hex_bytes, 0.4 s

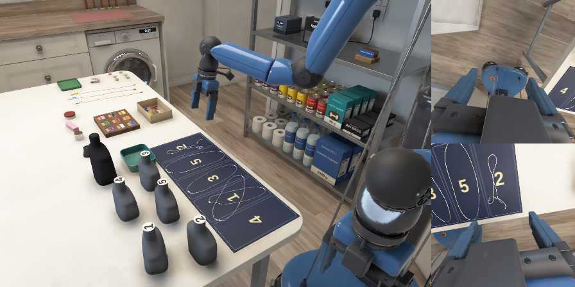R -44 523 1025, -14 99 -8, -54 -1 84, 94. L 227 470 307, 0 100 0, -65 0 76, 94. Base. Camera 651, 1 54 84, 100 -1 0

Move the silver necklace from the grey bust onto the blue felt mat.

8057FC7CA800800800000800800800800800800000800800800
